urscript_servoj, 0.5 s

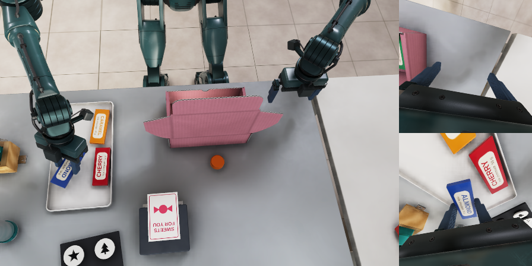R joints 92 41 -99 62 79 -71 52, 644 -361 835, 29 -16 -94, 46 89 -1, 42. L joints 89 50 -85 92 90 -94 41, 502 272 872, 0 0 -100, 0 100 0, 110. Torso joints 286. Base. Camera 907 -75 1635, -38 9 -92, 10 99 5
servoj([1.5974, 0.7091, -1.7308, 1.0821, 1.3850, -1.2447, 0.9034]) # right
rq_move(159) # right
servoj([1.5551, 0.8777, -1.4897, 1.5994, 1.5627, -1.6397, 0.7212]) # left
rq_move(0) # left
set_torso([0.286])
set_base([0.000, 0.000, 0.0000])

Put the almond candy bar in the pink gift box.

servoj([1.7290, 0.7768, -1.7286, 1.5405, 1.3677, -1.4151, 1.2095]) # right
rq_move(165) # right
servoj([1.5571, 0.8775, -1.4884, 1.5990, 1.5641, -1.6427, 0.7212]) # left
set_torso([0.285])
set_base([0.000, 0.000, 0.0003])
